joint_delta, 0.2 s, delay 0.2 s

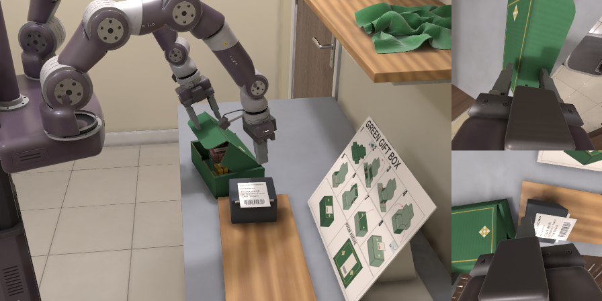R joints 4 41 31 75 0 26 -3, 532 -222 1008, 13 -1 -99, -2 -100 1, 0. L joints -26 19 49 84 -1 8 -65, 461 -8 1044, 30 -15 -94, -95 2 -31, 56. Torso joints 875. Base. Camera -74 -1398 1768, 34 80 -49, 92 -40 -2

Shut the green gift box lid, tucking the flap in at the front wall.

R456612418370497648071500 L497511520506536464469499 B500500500
